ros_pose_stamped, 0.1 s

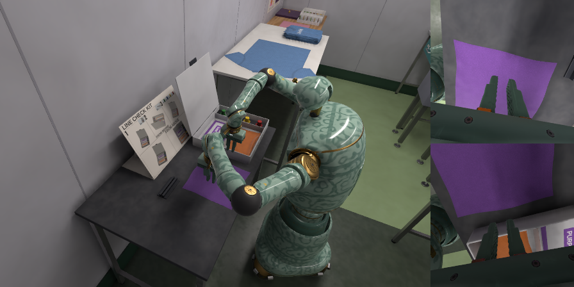R 450 98 911, 1 -1 -100, 100 -3 1, 16. L 454 313 903, -2 -1 -100, 100 -3 -2, 16. Base. Camera 175 998 1765, 28 -70 -66, -91 -42 6
right_pose: {position: {x: 0.4504, y: 0.0977, z: 0.9107}, orientation: {x: 0.717, y: 0.697, z: 0.001, w: 0.005}}
right_gripper: {position: 0.0162}
left_pose: {position: {x: 0.4537, y: 0.3127, z: 0.9032}, orientation: {x: -0.718, y: -0.696, z: 0.009, w: 0.003}}
left_gripper: {position: 0.0163}
base: {forward: 0.0000, left: 0.0000, turn_left: 0.000}

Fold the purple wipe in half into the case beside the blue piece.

right_pose: {position: {x: 0.4540, y: 0.1137, z: 0.9101}, orientation: {x: 0.717, y: 0.697, z: 0.006, w: 0.005}}
left_pose: {position: {x: 0.4574, y: 0.3288, z: 0.9026}, orientation: {x: -0.719, y: -0.695, z: 0.007, w: 0.006}}
